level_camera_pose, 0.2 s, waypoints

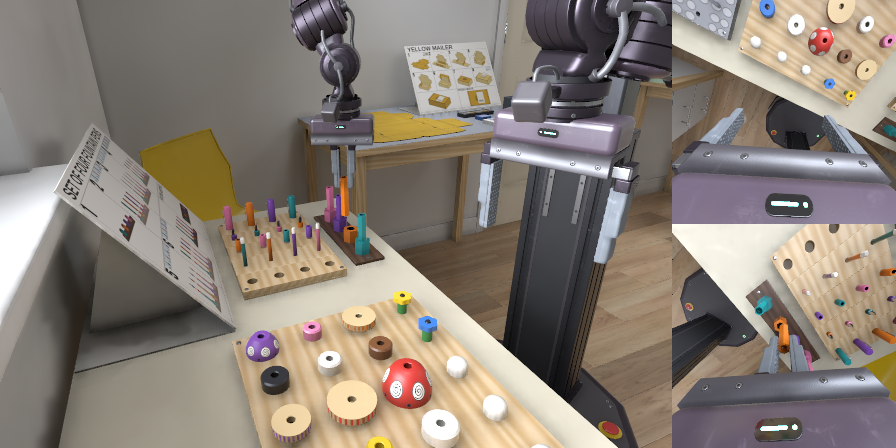R 6 276 801, 0 100 0, -99 0 14, 14. L 207 205 417, 0 100 0, -69 0 73, 110. Camera 1133, -1 42 91, 100 3 0
R502569450500600500401500514014 L552551354500600500431500573110

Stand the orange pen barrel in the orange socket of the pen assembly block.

R504575453500600499401500514000
